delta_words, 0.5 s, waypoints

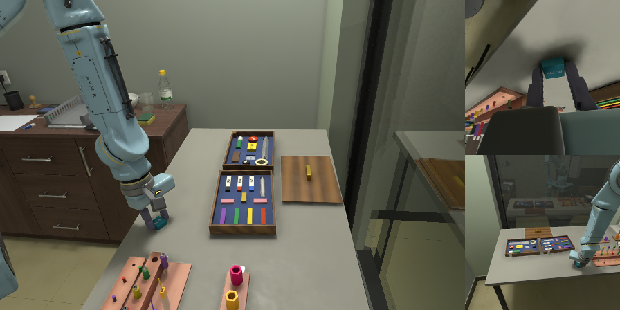R -208 467 526, 14 98 -11, 62 0 79, 30. Camera 486, -3 50 87, 100 6 0

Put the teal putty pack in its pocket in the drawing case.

R right 2 up 12 away 1 tipaway 0 close 9
